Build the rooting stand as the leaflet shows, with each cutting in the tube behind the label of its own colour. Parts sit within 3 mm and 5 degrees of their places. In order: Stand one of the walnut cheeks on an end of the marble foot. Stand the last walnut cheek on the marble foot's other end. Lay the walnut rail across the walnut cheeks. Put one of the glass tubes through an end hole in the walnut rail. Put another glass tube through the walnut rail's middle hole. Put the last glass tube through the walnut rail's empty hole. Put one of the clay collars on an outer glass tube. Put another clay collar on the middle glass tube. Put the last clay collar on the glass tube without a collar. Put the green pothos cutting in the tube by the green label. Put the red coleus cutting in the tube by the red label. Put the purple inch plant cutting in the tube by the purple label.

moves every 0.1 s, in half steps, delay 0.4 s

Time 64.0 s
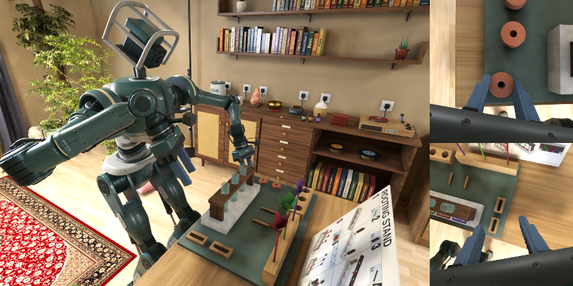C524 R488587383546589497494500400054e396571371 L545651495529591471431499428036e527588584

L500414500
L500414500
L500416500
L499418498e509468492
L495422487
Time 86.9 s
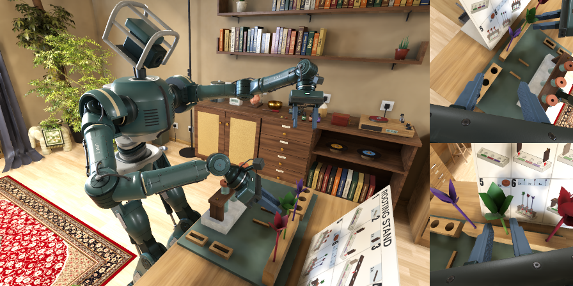C524 R550615389581558487485500401026e432595382 L582575447492584446401499514055e538557527

R532522495
R536524495
R530520496
R520514498
R508508498
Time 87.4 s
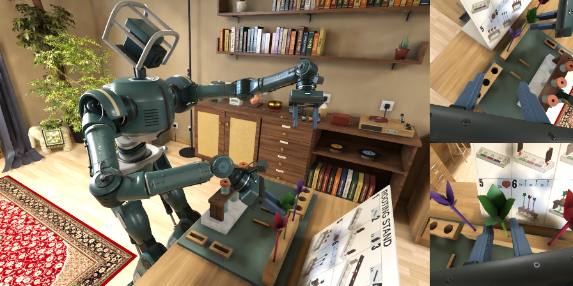C524 R553617389581557488485500401026e434595383 L582575447492584446401500514055e538557527

hold
hold
R500500500500500500480
hold
hold
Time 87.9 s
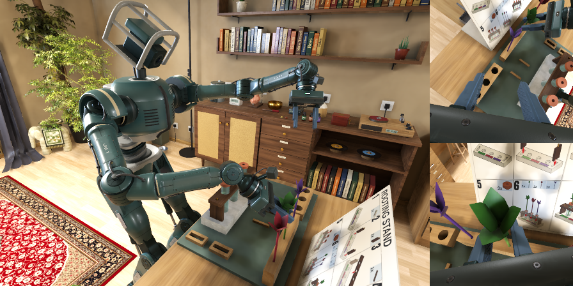C524 R559620388581557487485500401026e440596387 L582575447492584446401500514055e538557527

hold
hold
hold
hold
hold
R500482500e501484495
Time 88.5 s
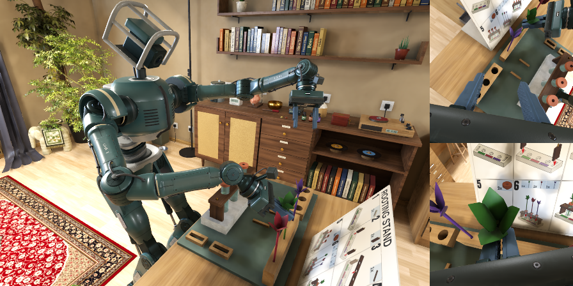C524 R559620388581557487485500401005e440596387 L582575447492584446401500514055e538557527

R500460500
R500436500
R498424501
R496430509
R492446523
R483460551
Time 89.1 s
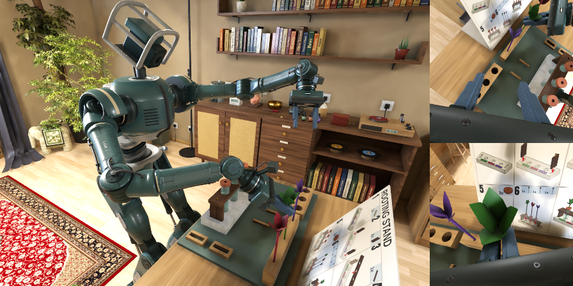C524 R559615388581558487485500401005e440593386 L582575447492584446401500514055e538557527

R474464575
R469466587
R468466592499500498500
R469466594
R467464595
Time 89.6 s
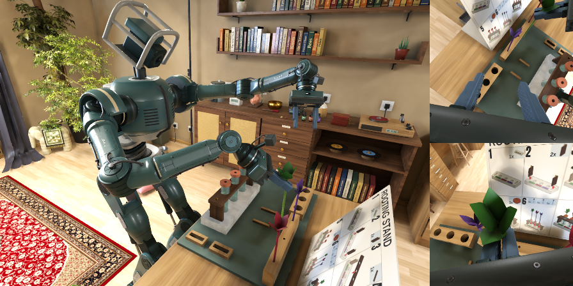C524 R556599396581557487485500401005e441587384 L582575447492584446401500514055e538557527

R467464595
R469466594502500499500
R469466594
R468466592
R466464593499498498500
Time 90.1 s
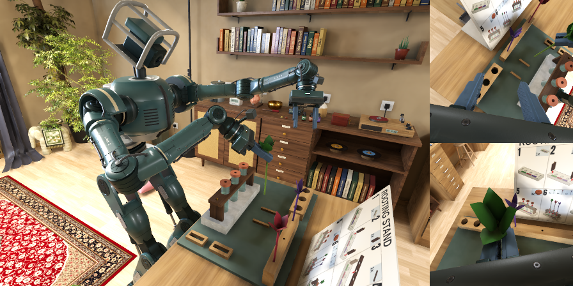C524 R545588424581556487485499401005e447586387 L582575447492584446401500514055e538557527

R468466590
R474472575e540466533
R480484558e527452519
R488500535500500500500e514468508
R494512517
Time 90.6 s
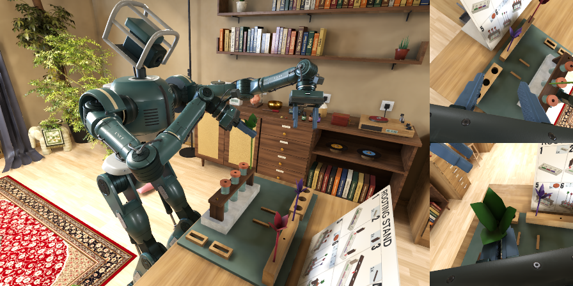C524 R536579449583555487485500401005e459581396 L582575447492584446401500514055e538557527

R499510505
hold
hold
R502514499501500502500
R503524498
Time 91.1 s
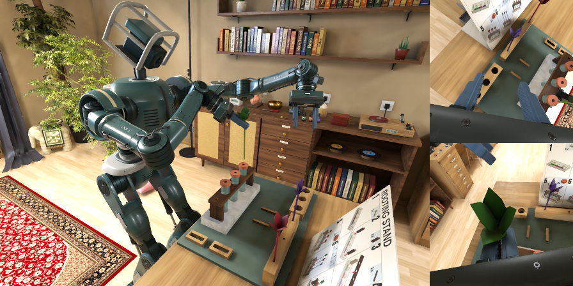C524 R533578458582555487485500401005e463575399 L582575447492584446401500514055e538557527

R502526499
R500524500
R500530500
R500540500e489516497
R500552500
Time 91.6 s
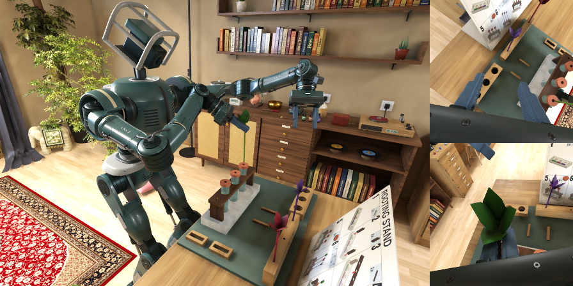C524 R533582458582556488485500401005e462577399 L582575447492584446401500514055e538557527

R498562501
R500568500
R500564500
R500562500
R500556500
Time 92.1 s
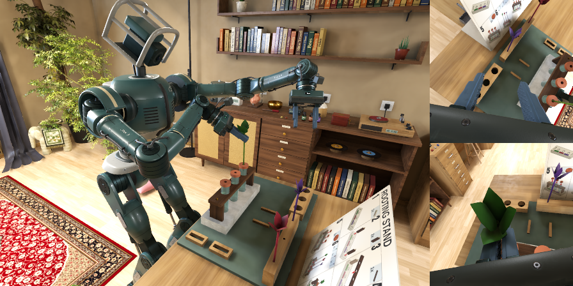C524 R533593458582556488485500401005e460582398 L582575447492584446401500514055e538556527

R500544500499500503500
R498532501
R498524501
R500518500
R500510500
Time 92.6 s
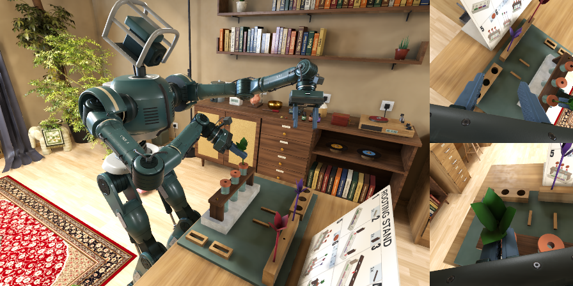C524 R533609458582556488485500401005e456591398 L582575447492584446401500514055e538556527

R500504500
hold
hold
R499498498
R501496497499500498500
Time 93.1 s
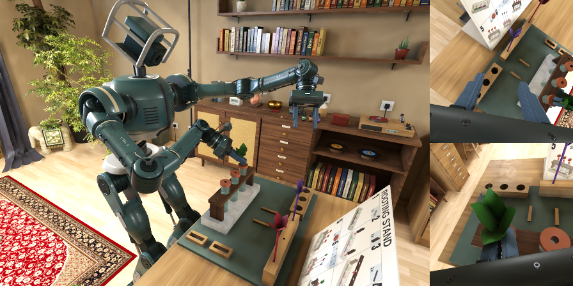C524 R533614458582557488485500401005e455594398 L582575447492584446401500514055e538556527

R502498499
R500502500
R500504500
R500502500
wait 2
R500500500500500500522
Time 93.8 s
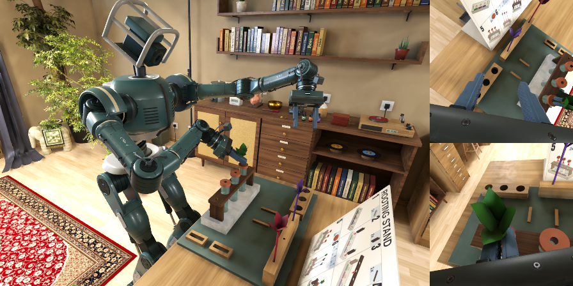C524 R533614458582556488485500401005e455594398 L582575447492584446401500514055e538556527

hold
hold
hold
hold
hold
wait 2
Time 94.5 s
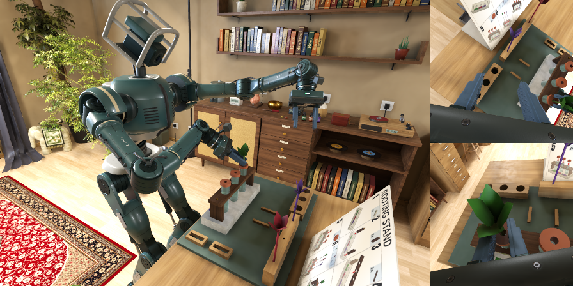C524 R533614458582556488485500401027e455594398 L582575447492584446401500514055e538556527

hold
hold
hold
hold
hold
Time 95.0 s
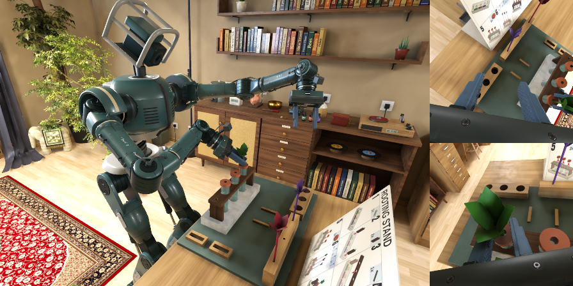C524 R533614458582556488485500401027e455594398 L582575447492584446401500514055e538556527

R483488503
R466478506e498488489
R461474500
R463476487
R471486457
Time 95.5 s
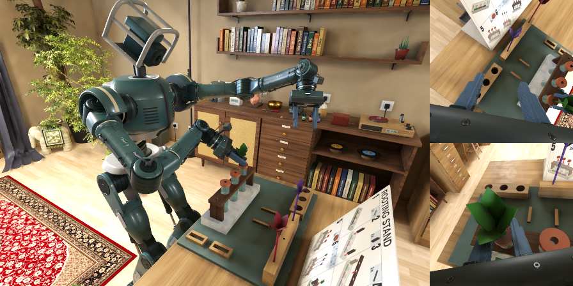C524 R532613458582556488485500401027e454594398 L582575447492584446401500514055e538556527

R478498425
R481504403501500502500
R483504394
R482502393e400472442
R481502391
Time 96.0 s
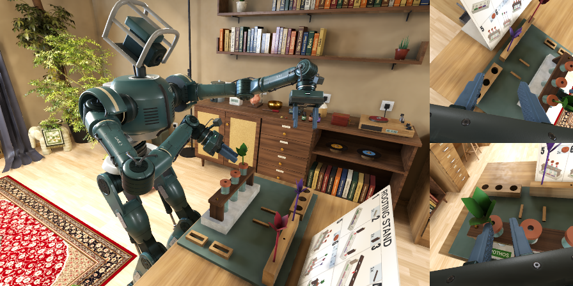C524 R523609449582556488485500401027e446591389 L582575447492584446401500514055e538556527

R487502390
R496504389
R512504392
R524504394e465474490
R533502396501500502500
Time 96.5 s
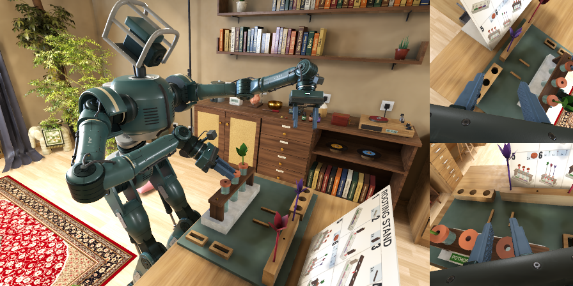C524 R518610420581557488485500401027e419585375 L582575447492584446401500514055e538557527

R535504397
R538504397
R538504402
R540506413
R537512428
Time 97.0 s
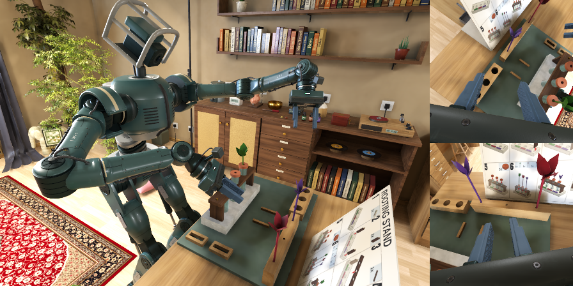C524 R525611391581558488485501401027e410579372 L582575447492584446401500514055e538556527

R532514456
R526514481e525498504
R516510496
hold
hold
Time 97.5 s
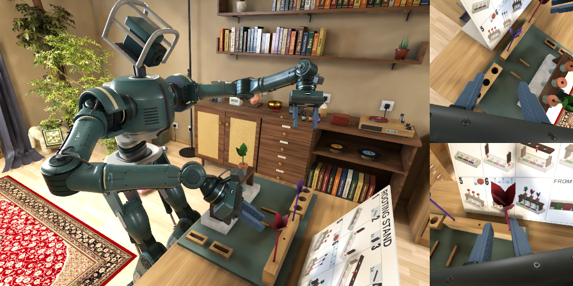C524 R536614369581558488485501401027e416579373 L582575447492584446401500514055e538556527

hold
R509508499
R521516497499502503500
R530524496
R535524496
R528522496
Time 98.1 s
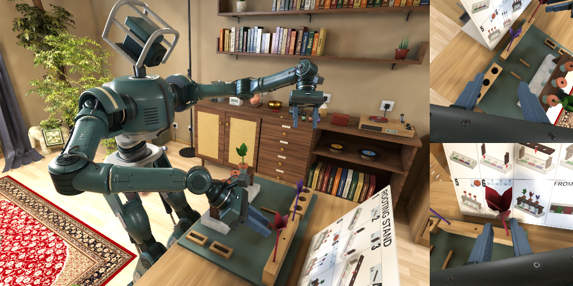C524 R538615369581558488485500401027e419579374 L582575447492584446401500514055e538556527

R519514496
R510508497
R503502501
hold
R500498500500500500480
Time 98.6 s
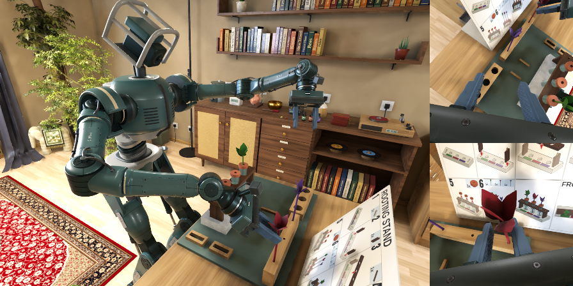C524 R545620368580559487484500401027e426581376 L582575447492584446401500514055e538556527

hold
hold
hold
hold
hold
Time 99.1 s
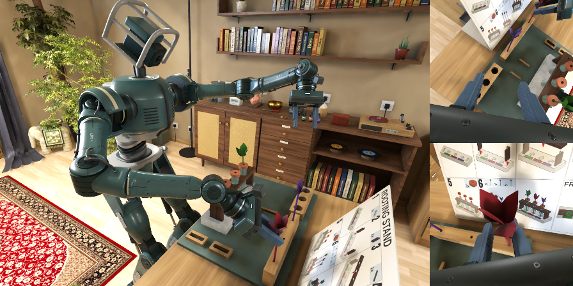C524 R547621368580559487484500401020e428581376 L582575447492584446401500514055e538556527

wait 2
R500480500
R500458500
R499434498
R498424501
R496432514
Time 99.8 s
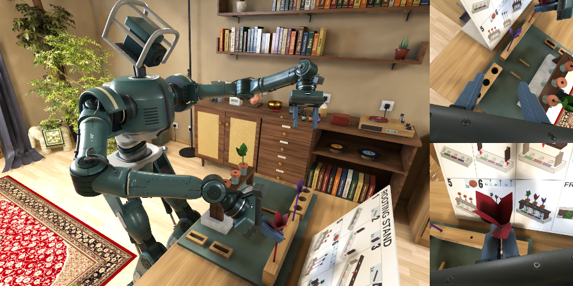C524 R547621368580559487484500401005e428581376 L582575447492584446401500514055e538556527

R493448527
R487460554
R479466579e485484495
R473466594e491484496
R473466598e499486498
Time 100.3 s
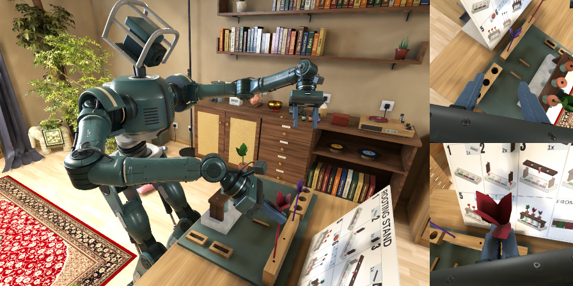C524 R546603370580558487484499401005e426574375 L582575447492584446401500514055e538556527

R475466597
R473466598
R473466598
R473464598
R473466598
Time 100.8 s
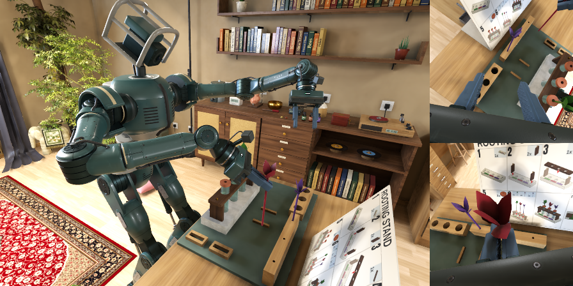C524 R540595390580558487484499401005e425571374 L582575447492584446401500514055e538556527

R474466600501498502500e546472515
R473466598
R473468594
R477474580
R483482563
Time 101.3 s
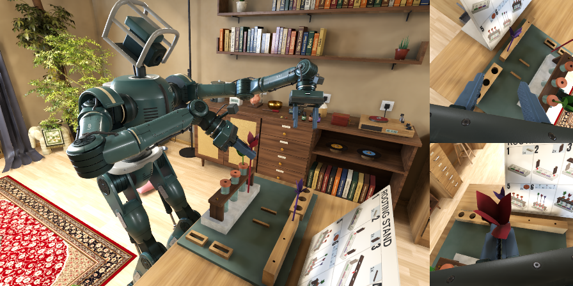C524 R531584419580558487484500401005e434566377 L582575447492584446401500514055e538556527

R491498537
R497512518
R499512505
hold
R500502500
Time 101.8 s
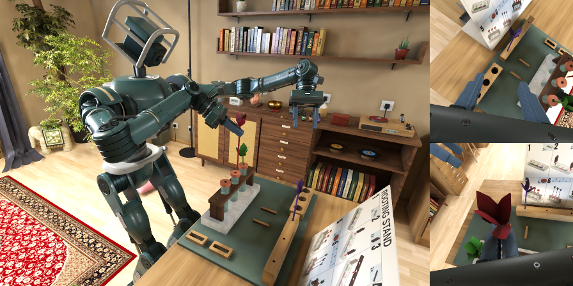C524 R525577440580559487485499401005e445561383 L582575447492584446401500514055e538556527

hold
R500502500
R500512500
R499522498501500502500
R501524497
R500522500
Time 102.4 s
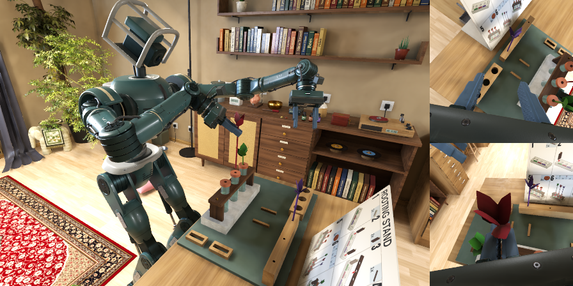C524 R525579442580559487485499401005e446562384 L582575447492584446401500514055e538556527

R500530500
R500540500
R500554500e494526497
R500562500e494528497
R500564500e496532500
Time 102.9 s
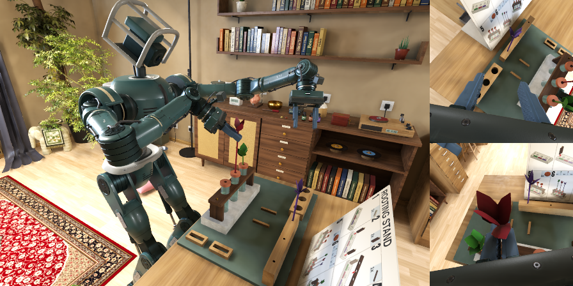C524 R525584442579560488485500401005e445565383 L582575447492584446401500514055e538556527

R500566500e492540498
R500560500e494536501
R498558501e494532501
R500544500e493526500
R500532500e496516500
